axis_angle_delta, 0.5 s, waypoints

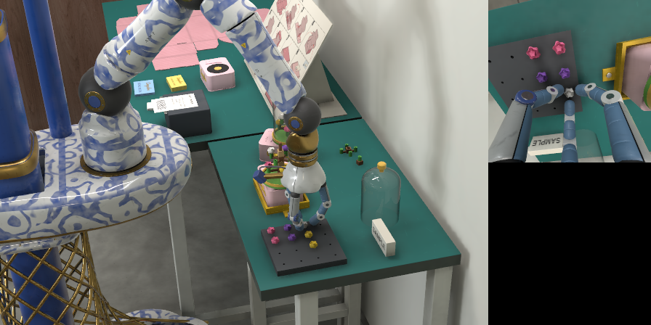R 432 -234 35, 0 1 -100, 63 77 0, 22, tips 0 -19 147, 16 10 147, -17 10 147. Base. Camera 88 -1597 1053, 14 84 -53, 98 -19 -5

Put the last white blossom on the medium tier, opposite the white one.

position: 0.0 -0.1 -0.5; rotation: -0.54 -0.83 -0.12 0.1; gripper: 1.6; thumb: 0.0 0.4 0.0; index: -0.4 -0.2 0.0; middle: 0.4 -0.3 0.0
